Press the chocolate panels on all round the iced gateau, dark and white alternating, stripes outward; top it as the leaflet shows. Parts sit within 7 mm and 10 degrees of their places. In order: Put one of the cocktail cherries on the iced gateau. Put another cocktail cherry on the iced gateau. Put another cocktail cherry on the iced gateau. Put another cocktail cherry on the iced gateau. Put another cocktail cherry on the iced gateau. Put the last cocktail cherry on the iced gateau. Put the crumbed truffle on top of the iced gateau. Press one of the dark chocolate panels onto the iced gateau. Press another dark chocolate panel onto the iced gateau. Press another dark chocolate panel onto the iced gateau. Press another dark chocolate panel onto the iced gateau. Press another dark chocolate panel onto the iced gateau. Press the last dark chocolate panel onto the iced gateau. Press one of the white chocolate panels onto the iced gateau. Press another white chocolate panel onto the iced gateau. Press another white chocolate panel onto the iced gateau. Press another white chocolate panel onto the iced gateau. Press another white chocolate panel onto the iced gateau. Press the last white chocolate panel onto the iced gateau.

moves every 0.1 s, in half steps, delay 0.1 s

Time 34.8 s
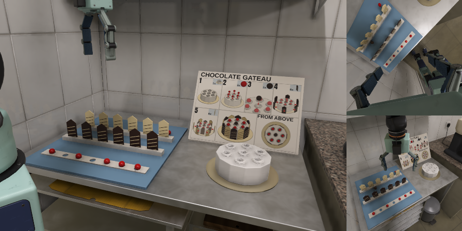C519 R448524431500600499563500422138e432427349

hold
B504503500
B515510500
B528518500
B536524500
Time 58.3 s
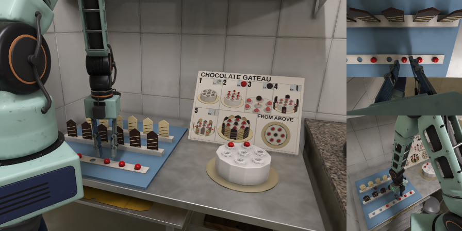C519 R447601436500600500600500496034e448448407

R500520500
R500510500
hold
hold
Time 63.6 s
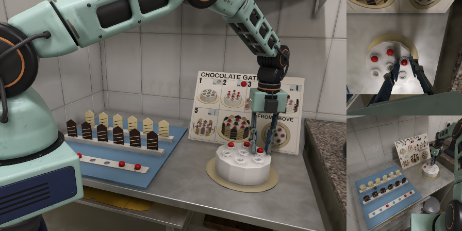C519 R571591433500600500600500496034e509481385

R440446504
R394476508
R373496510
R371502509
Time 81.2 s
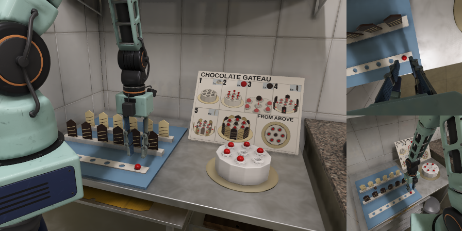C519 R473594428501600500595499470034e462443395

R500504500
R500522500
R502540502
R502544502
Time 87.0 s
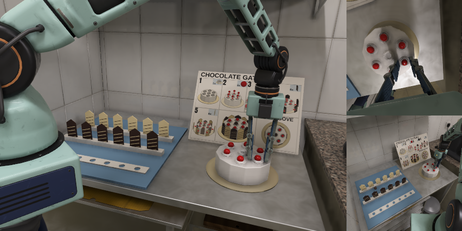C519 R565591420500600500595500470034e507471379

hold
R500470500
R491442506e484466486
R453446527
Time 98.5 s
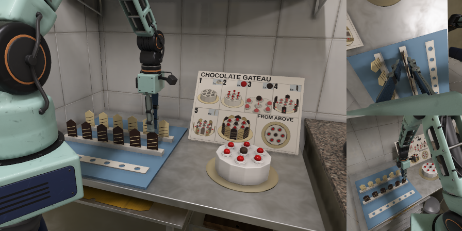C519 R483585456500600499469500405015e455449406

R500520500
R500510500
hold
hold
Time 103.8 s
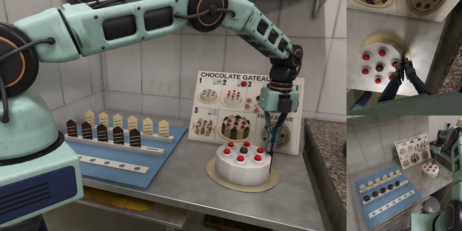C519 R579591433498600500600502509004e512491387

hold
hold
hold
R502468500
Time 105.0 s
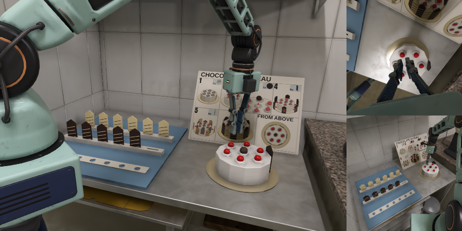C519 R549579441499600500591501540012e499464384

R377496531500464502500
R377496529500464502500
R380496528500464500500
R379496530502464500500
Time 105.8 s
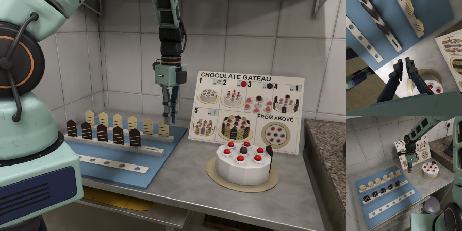C519 R493577455500600500554500584012e477448391

R380502528500464500500
R405510523500470500500
R433514516500480500500
R467510509500490502500
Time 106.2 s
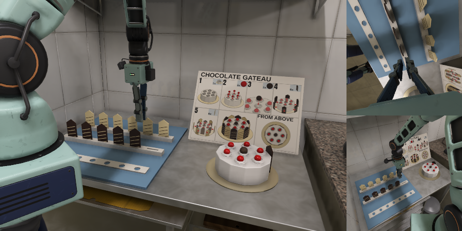C519 R471577460501600500534500594012e471448395

hold
R500500500
hold
R500502500
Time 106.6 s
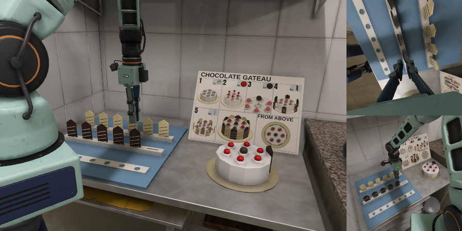C519 R467579461500600500530500595012e470448397

R502520500
R502538498
R500544498
R500538500
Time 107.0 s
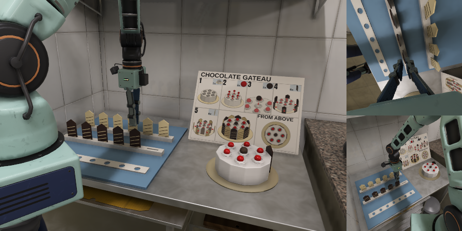C519 R467583461500600500530500595012e471450399

R498528500
R500520500
hold
R500504500
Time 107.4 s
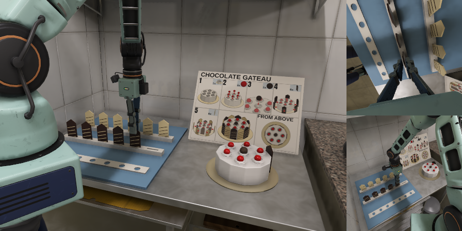C519 R467590461500600500530500595012e472454403

hold
hold
R500498500500500500488
hold
hold
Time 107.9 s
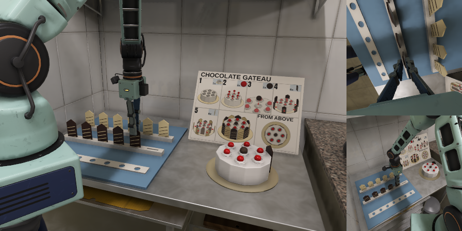C519 R467590461500600500530500595010e472454403

hold
hold
hold
R500494500
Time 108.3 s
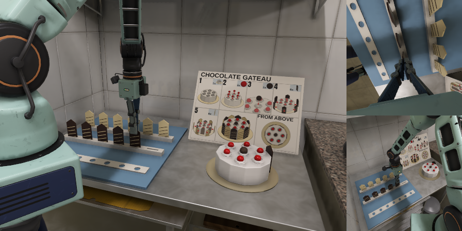C519 R467590461500600500530500595003e472454403

R502466500
R507432497500504500500
R528406485500516500500
R553400472500528500500
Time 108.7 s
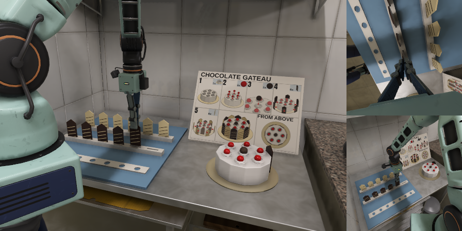C519 R468582461500600500531500595003e471450399

R582420458500542500500
R605450451500552500500
R618476445500558500500
R625490443500562500500
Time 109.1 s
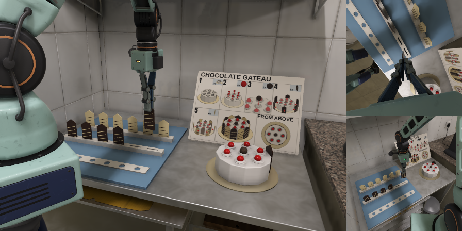C519 R484565453501600501557499582003e470441384

R621500440500564500500
R621502442500562500500
R623504442498562498500
R616508443498560498500
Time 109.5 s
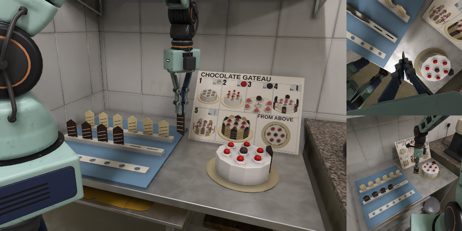C519 R510564440500600501588500547003e476441378

R596514453500550498500
R569516466500534498500
R536510483500518498500
hold
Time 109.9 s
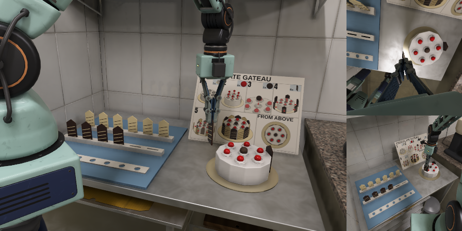C519 R531566430501600500599499512003e483445377

hold
hold
R502532502
R504564501
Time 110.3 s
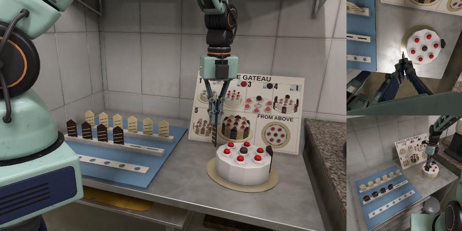C519 R533567429501600500600499509003e484445377

R504582501
R504582501498500500500
R504570501
R504556501
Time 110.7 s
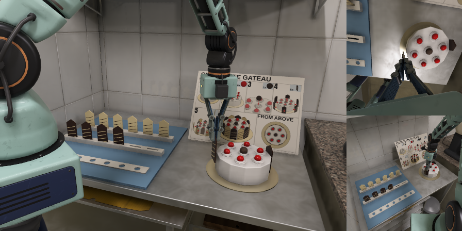C519 R533583429501600499600499509003e490452382

R506532501
R508512500
R508502500
R508502500
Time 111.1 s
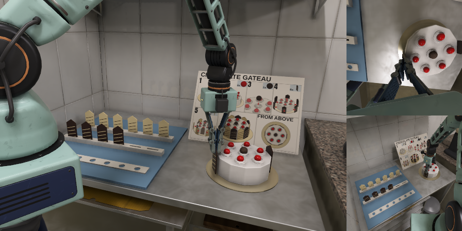C519 R535591429501600499600499509003e493457385

R508500502
R506500501
hold
R504500499500500500500
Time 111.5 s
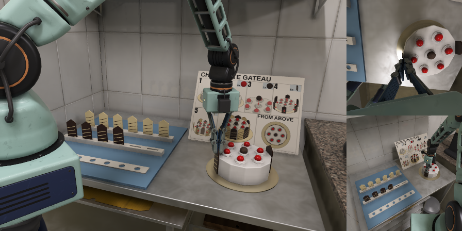C519 R536591430501600499600499509003e494458385

hold
hold
hold
R502500500500500500510
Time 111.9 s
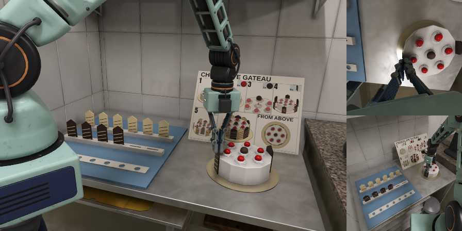C519 R536591429500600499600500509003e495458384

R502500500500500500506
hold
hold
hold
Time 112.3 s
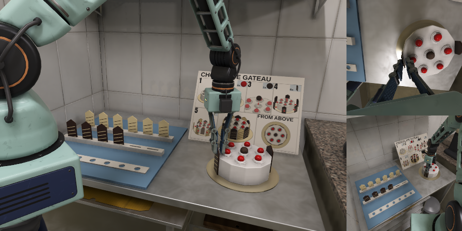C519 R537591429500600499600500509012e495459384

R498500500
hold
hold
hold
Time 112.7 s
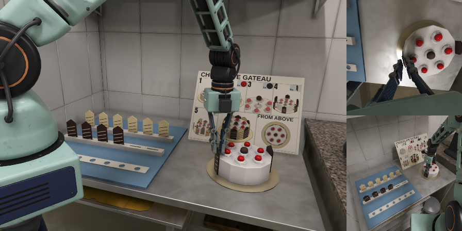C519 R537591429500600499600500509012e495458384

hold
hold
R496500499
R492500500
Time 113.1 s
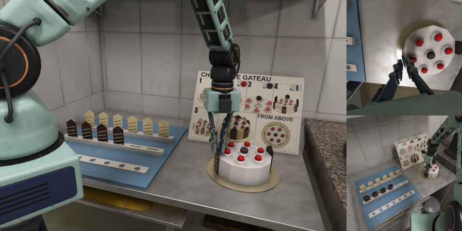C519 R537591429500600499600500509012e495458384

R492500500
hold
hold
hold
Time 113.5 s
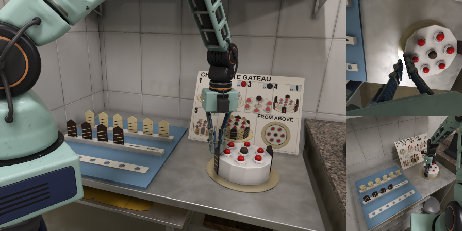C519 R535591429500600499600500509012e494458385

R502500500500500500488
hold
hold
hold
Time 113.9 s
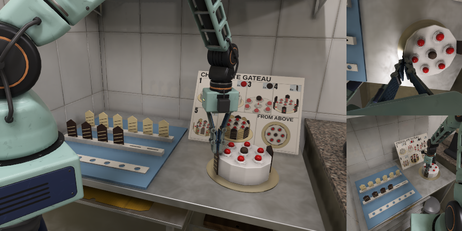C519 R535591429500600499600500509003e494458385

hold
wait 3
R502498500
R504498499
R504498499
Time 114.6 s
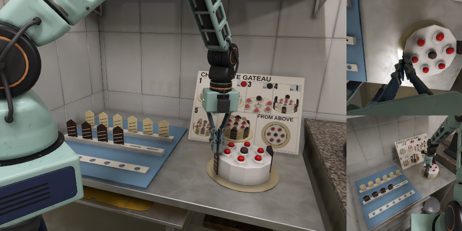C519 R536591429500600499600500509003e494458384

R504500501
R502500500
R502500500
hold
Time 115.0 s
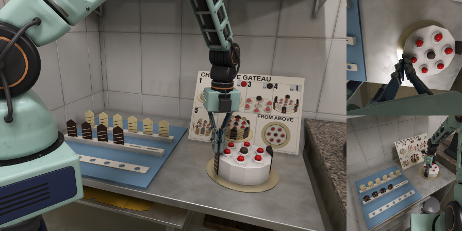C519 R536591429500600499600500509003e495458384

hold
R502500500500500498510
R502500500500500498506
R502500500
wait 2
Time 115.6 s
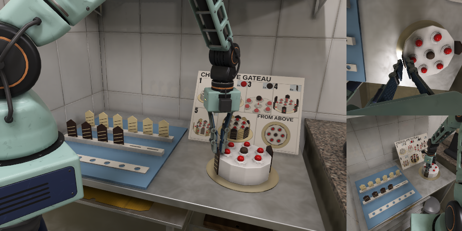C519 R537591430501600499600499509012e494458384

hold
R496466499500498500500
R483434503500494500500
R446430521500480500500
R408452540500466502500
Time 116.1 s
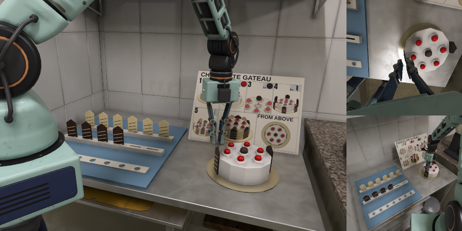C519 R534582430501600500599499512012e491454382

R385472551500456502500
R379486552500452502500
R381496552500452500500
R379498552500452500500
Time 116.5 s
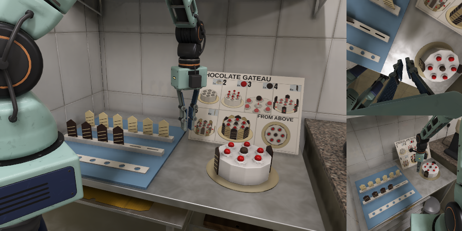C519 R506576442501600500587499548012e479445385

R379498552500452502500
R379498552500452502500
R379500552500452502500
R377500551500452502500
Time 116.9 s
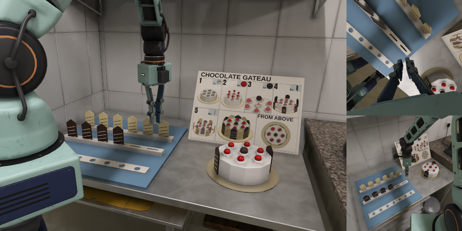C519 R483576452501600500568500574012e473444389

R381502550500454502500
R387506550500456500500
R405512541502462500500
R430516530502474502500
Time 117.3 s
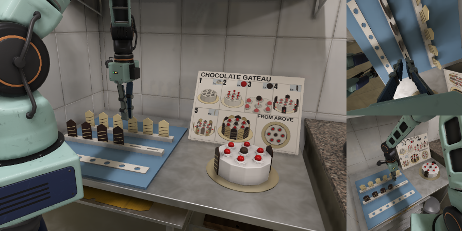C519 R458577463501600500538500592012e466447398

R466510515502488502500
R491504504
hold
R500500498500500500500
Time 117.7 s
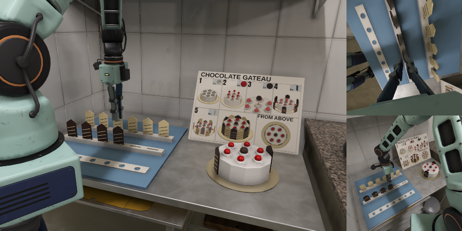C519 R451579466500600500531500595012e463449402

hold
R500504500
R500520500
R500538502
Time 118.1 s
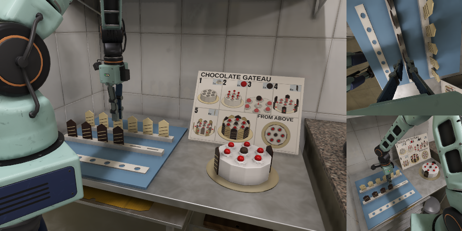C519 R451580466500600500530500595012e463450403

R500542500
R500538500
R500530500
R500520500500498500500
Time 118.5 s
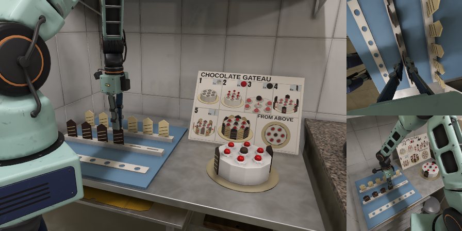C519 R451588466500600500531500595012e464453407

R500510500
hold
hold
R500500500500500500488
hold
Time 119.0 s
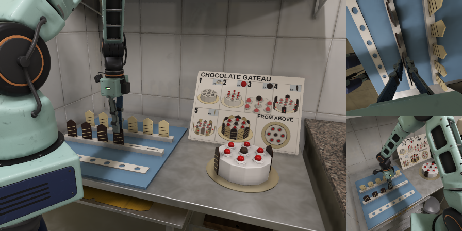C519 R451590466500600500530500595012e464455408

hold
hold
hold
hold
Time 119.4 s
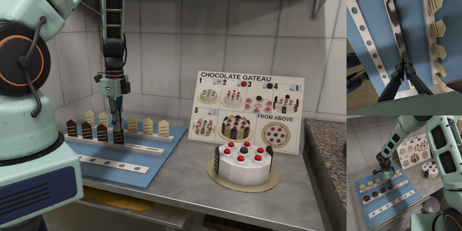C519 R451590466500600500530500595003e464455408

R500494500
R500470500
R504440499500504500500
R530418494500522500500
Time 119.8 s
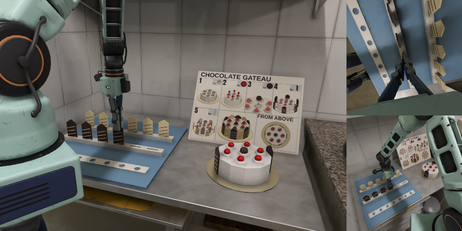C519 R451587466500600500530500595003e464453407

R559416490500542500500
R589432486500560502500
R610454484498574502500
R618476484498580500500
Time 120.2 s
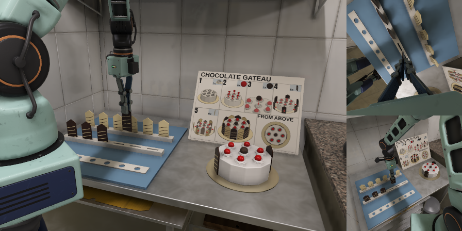C519 R463570464500600500556500583003e465445396

R620488483500582498500
R618492482500582498500
R623492481500584498500
R618494482500582498500
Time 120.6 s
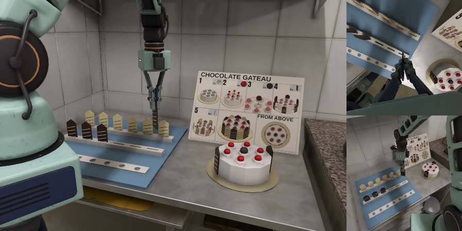C519 R492566460500600499596500528003e471445392

R622494483500584498500
R620496483500582498500
R618496482500582498500
R618498482500582498500
